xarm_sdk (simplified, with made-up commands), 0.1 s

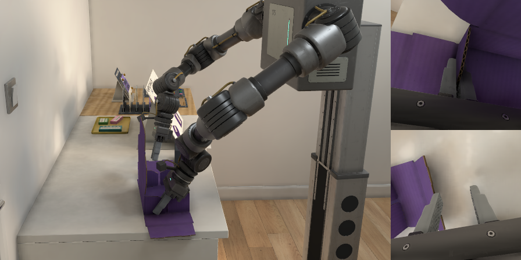R 492 -284 52, 26 22 -94, 0 -97 -23, 43. L 525 86 18, 58 0 -81, 0 -100 0, 2. Base. Camera 679 1500 745, -18 -93 -31, -98 18 1
right.set_servo_cartesian([492.4, -283.7, 52.4, -166.2, -14.7, -3.6])
right.set_gripper_position(332)
left.set_servo_cartesian([525.0, 85.7, 18.4, 179.9, -35.7, 0.2])
left.set_gripper_position(18)
base.move(0.0, 0.0, 0.0)

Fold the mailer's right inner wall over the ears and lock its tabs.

right.set_servo_cartesian([495.1, -256.7, 53.9, -162.6, -14.1, -4.6])
right.set_gripper_position(340)
left.set_servo_cartesian([522.9, 86.5, 2.5, 180.0, -35.1, 0.0])
left.set_gripper_position(3)
base.move(-0.1, 0.0, 0.0)
